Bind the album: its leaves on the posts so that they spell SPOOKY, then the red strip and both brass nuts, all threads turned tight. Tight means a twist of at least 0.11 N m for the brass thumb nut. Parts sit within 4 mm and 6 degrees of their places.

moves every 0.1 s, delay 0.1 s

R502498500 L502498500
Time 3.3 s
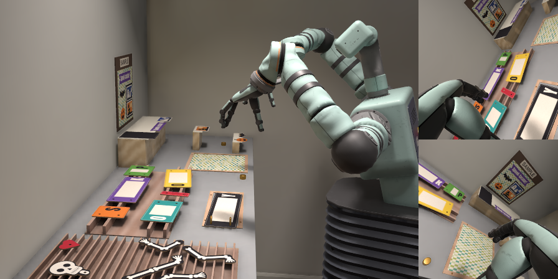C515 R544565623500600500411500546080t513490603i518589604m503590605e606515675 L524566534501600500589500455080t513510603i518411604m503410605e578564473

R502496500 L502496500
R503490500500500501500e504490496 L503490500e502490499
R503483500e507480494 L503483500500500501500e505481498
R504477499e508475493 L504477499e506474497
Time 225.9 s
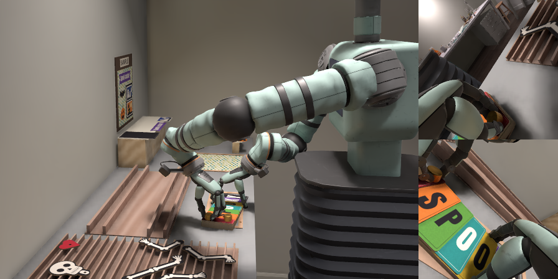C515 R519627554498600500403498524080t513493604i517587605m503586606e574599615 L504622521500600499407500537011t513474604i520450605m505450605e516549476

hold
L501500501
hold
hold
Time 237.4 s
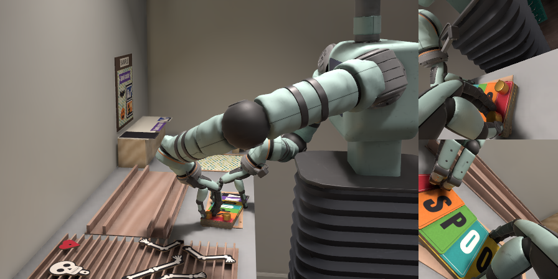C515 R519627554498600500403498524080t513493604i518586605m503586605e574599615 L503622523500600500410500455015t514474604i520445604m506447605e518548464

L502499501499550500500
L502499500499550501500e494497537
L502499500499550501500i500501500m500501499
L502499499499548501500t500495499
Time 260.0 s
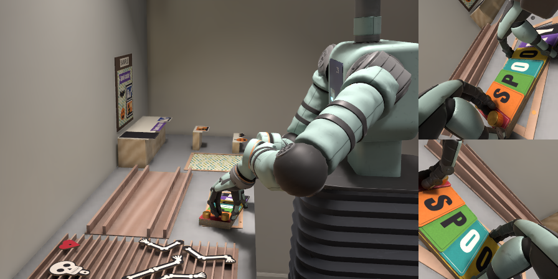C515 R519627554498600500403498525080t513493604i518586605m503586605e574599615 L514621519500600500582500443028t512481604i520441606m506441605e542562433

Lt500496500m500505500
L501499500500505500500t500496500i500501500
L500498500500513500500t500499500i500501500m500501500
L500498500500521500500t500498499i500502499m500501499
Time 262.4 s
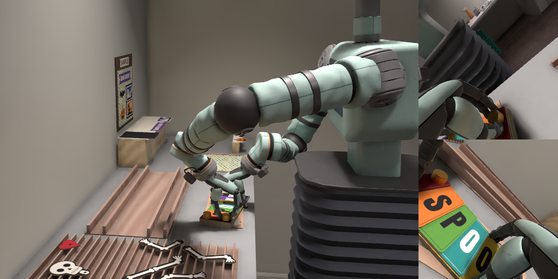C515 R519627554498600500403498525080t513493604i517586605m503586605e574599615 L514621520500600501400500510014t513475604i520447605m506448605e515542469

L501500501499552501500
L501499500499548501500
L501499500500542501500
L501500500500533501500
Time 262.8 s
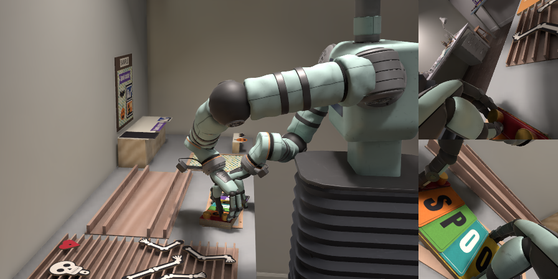C515 R519627554498600500403498525080t513493604i517586605m503586605e574599615 L515621520501600500429501570014t513474604i520447605m506448605e514541479

L501500500499523501500
L500499500500514501500
hold
hold
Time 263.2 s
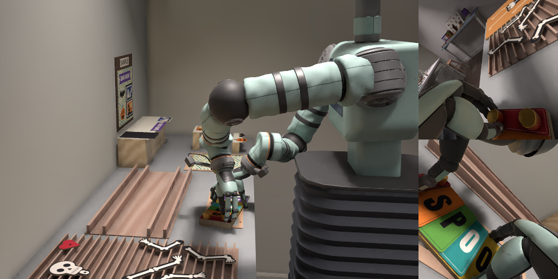C515 R519627554498600500403498525080t513493604i517586605m503586605e574599615 L515621520500600500460501592014t513474604i520447605m506448605e514541481

Lt500497499i500504499m500501500
Lt500499500i500501500
L501498500t500501500i500499500m500499500
L501498500500499501500t500502500i500498500m500499500
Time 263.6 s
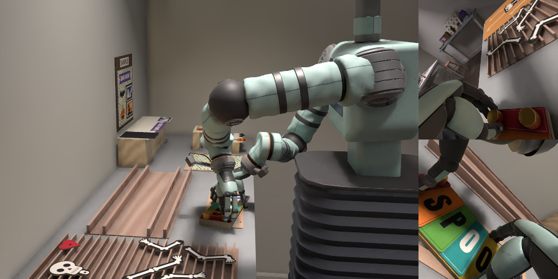C515 R519627554498600500403498525080t513493604i517586605m503586605e574599615 L515621520500600500461500592014t512475604i520447606m506448605e514542481

L500499500500493501500t500502500i500498500m500498500
L500499500500485500500t500503500i500497500m500497500
L500499500500475500500t500506500i500494500m500493500
L500499500500466500500m500493500
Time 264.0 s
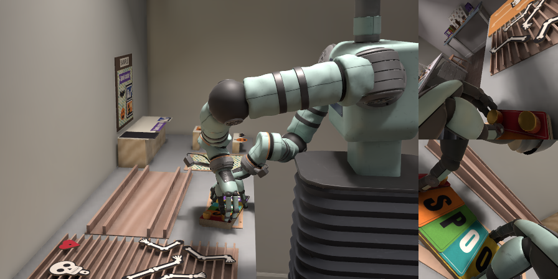C515 R519627554498600500403498525080t513493604i517586605m503586605e574599615 L514621520499600500450500587019t512477604i520444606m506446605e514541481

Rt498516503i501485503 L500498500500457500500
L500498500501451500500
L500499499501449500500
L501499499501448500500e506499467
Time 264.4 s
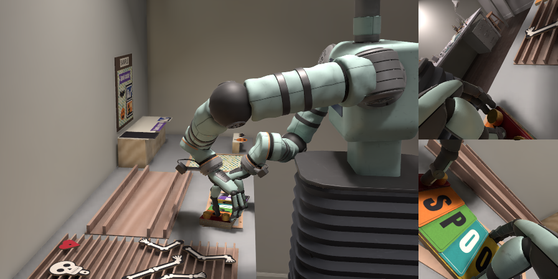C515 R519627554498600500403498525080t513492604i518586605m504585605e574599615 L514621520499600500405499531030t512482604i520439606m506439605e515542470

L501498499501448500500
L501497500501448500500
L502498500501448500500
L502498500501448500500e516496463
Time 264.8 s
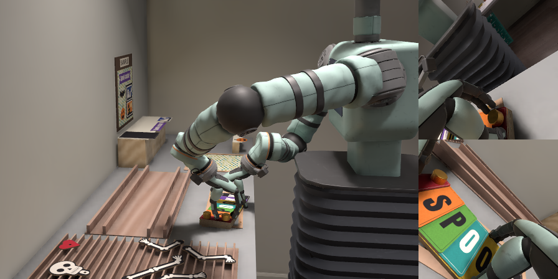C515 R519627554498600500403498525080t513492604i518586605m504585605e574599615 L514621520499600499408499462030t512482604i520439606m506439605e519541457

L502498500501452500500
L502498500501458500500
L502499500501465500500e506487486
L501499501501471500500
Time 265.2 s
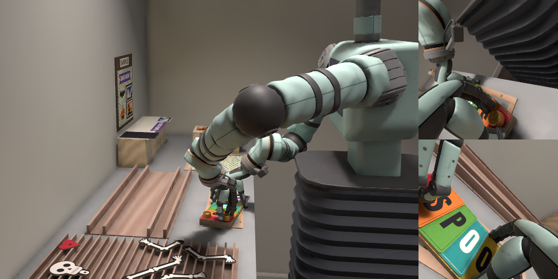C515 R519627554498600500403498525080t512492604i518586605m504586605e574599615 L514621519499600499457499410031t512482604i520439606m506439605e525538443

L501499501500475500500
L501498500500476500500e496481505
L502498500501476499500e506501492
L502498501501475499500
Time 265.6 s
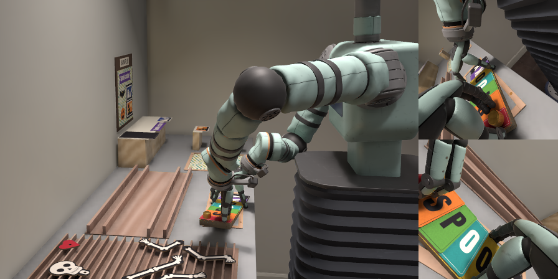C515 R519627554498600500403498525080t513492604i518586605m504585605e574599615 L514621519500600499502499400031t512482604i520439606m506439605e526531441

L500499500500474501500
L499499498500475501500
L499499499500476501500
Rt500517503i499486503 L500499501500476501500
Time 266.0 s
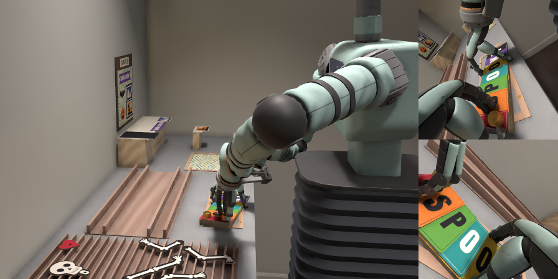C515 R519627554498600500403498525080t512492604i518586605m504586605e574599615 L514621519500600500535499406031t512482604i520439606m506439605e533543434

L501499501500474501500
L502499501500472500500
L502499501501474500500
L502499501500479501500e505519505
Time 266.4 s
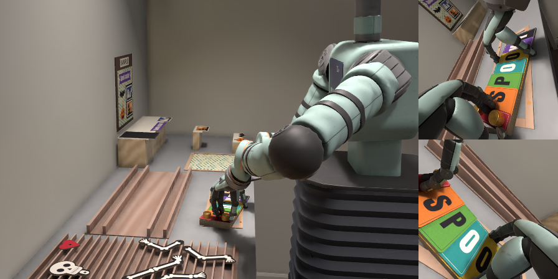C515 R519627554498600500403498525080t513493604i517586605m504586605e574599615 L514621519500600499568499427031t512482604i520439606m506439605e540555432

L501499501500486501500
hold
L501499501
hold
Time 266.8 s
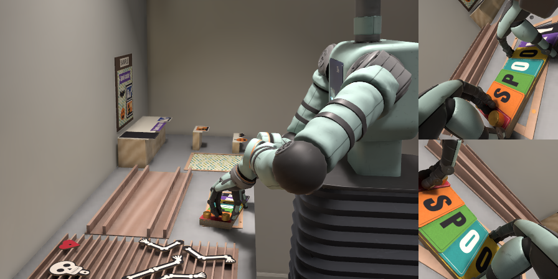C515 R519627554498600500403498525080t513493604i517586605m503585605e574599615 L514621519499600500582501443031t512482604i520439606m506439605e542561434

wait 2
L502500501500500499500t500497500i500505499m500503500
Lt500495500i500506499m500505500
Li500505500
L501499500500501500500t500496500i499504500m500505500
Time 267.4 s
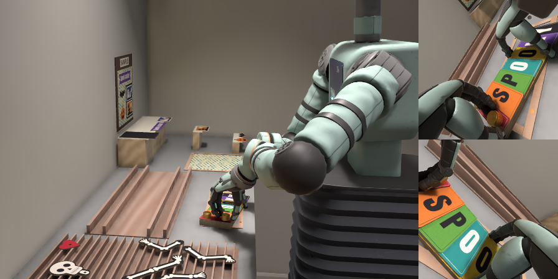C515 R519627554498600500403498525080t513493604i517586605m503585605e574599615 L515622519500600500582500443023t512479604i520444605m506442605e542561434

L501499500500507500500t500497500i499504500m500505500
L500498500500515500500t500497500i500503500
L500498501500523500500t501500500i500501500m499500500
L500498500500528500500t501497499i500502499m499501499
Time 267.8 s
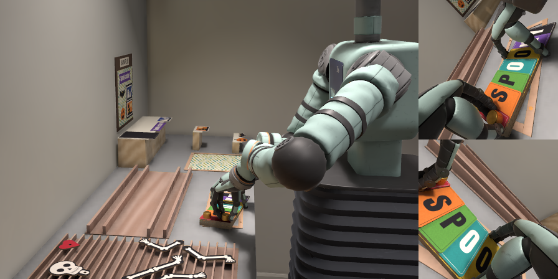C515 R519627554498600500403498525080t513493604i517586605m503585605e574599615 L515622519500600500572500431017t513476604i520446605m506446605e540555432

L500498500500528500500
L500498501500525500500t500495499i499503499m500503499
L501498501500523499500
L501499501500522499500t499496499
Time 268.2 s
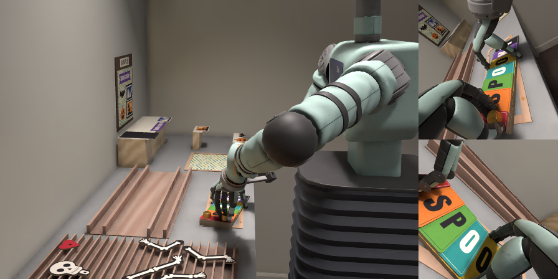C515 R519627554497600500403498525080t513493604i517586605m503585605e574599615 L514622519500600500543500410016t514475604i520447605m505447605e536547432

L501499502500523500500
L502498502500524500500i500502500
L500498500499523500500m500501500e478467528
L499499500499522501500
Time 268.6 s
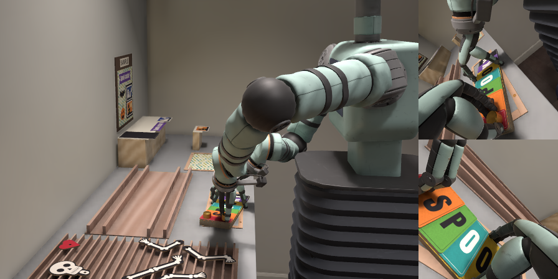C515 R519627554497600500403497525080t513493604i517586605m503585605e574599615 L515622519501600500509500400015t513476604i519448605m505447605e526532440

L501499502500524500500
L503498501500527499500i500503499
L502498501500532500500
L502499502500538500500m500501499e492515517
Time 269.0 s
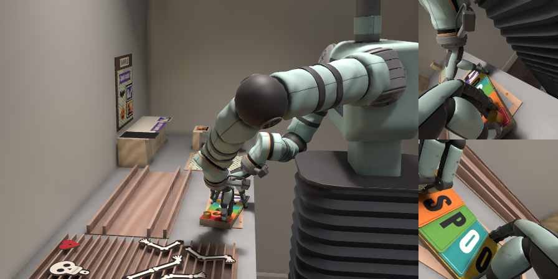C515 R519627554497600500403498525080t513493604i517586605m504585605e574599615 L514621519500600500472500404015t513475604i520447605m505448605e525535443

L501499501500544500500
L501499501500549500500
Ri501486503m499497501 L501499501500553500500e484505540
L501499501499554501500
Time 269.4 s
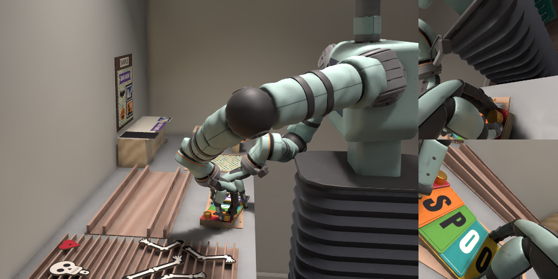C515 R519627554498600500403498525080t513492604i517586605m503585605e574599615 L515622519501600501413501450015t513475604i520447605m505448604e519541457

L501499501499553501500
L501499501499553501500
L501499500499553501500e493497537
L501499500499552501500
